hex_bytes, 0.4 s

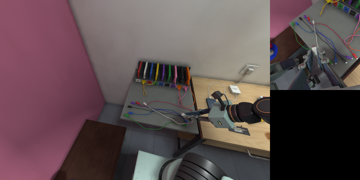R 277 507 262, -45 81 37, 64 0 77, 15. Base. Camera 697, 0 76 65, 100 0 0

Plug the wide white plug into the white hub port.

96C81B800800800800F28800800800
